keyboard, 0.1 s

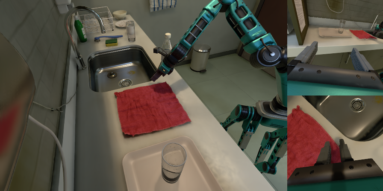R 33 527 696, -55 82 18, 32 1 95, 26. L 704 412 111, -99 11 0, 0 5 100, 94. Camera 592, -4 69 72, 100 5 0

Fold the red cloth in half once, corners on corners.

R> d12 w2 e2
